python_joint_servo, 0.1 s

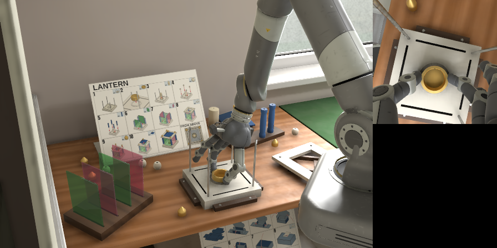R joints 26 33 -10 126 44 37 -60, 465 -166 55, 21 27 -94, 84 -54 3, 47, tips 0 -37 175, 30 95 176, 0 34 178, -30 99 175. Torso joints 776. Base. Camera 22 922 793, 41 -80 -44, -89 -45 -1
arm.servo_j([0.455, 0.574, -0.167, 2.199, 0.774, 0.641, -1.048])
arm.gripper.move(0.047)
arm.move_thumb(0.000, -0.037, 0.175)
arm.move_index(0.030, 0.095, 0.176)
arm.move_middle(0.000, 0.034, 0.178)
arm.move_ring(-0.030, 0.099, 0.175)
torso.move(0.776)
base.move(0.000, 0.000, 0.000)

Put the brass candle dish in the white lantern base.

arm.servo_j([0.454, 0.571, -0.168, 2.200, 0.772, 0.642, -1.045])
arm.gripper.move(0.034)
arm.move_thumb(0.000, -0.035, 0.175)
arm.move_index(0.030, 0.094, 0.176)
arm.move_middle(0.000, 0.030, 0.177)
